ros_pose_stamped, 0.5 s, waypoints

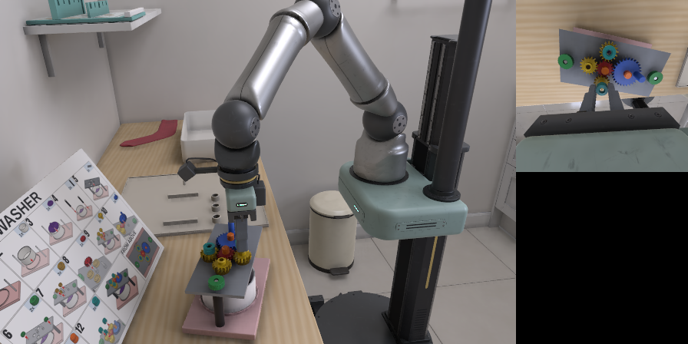R 463 385 950, 0 0 -100, 1 -100 0, 21. Base. Camera 489 995 1372, -9 -90 -42, -99 11 -3
pose: {position: {x: 0.4627, y: 0.3846, z: 0.9496}, orientation: {x: 1.000, y: 0.007, z: 0.001, w: 0.000}}
gripper: {position: 0.0214}
base: {forward: 0.0000, left: 0.0000, turn_left: 0.000}

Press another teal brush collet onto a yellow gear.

pose: {position: {x: 0.4617, y: 0.3844, z: 0.9413}, orientation: {x: 1.000, y: 0.007, z: 0.001, w: 0.000}}
gripper: {position: 0.0003}
base: {forward: 0.0000, left: 0.0001, turn_left: 0.000}
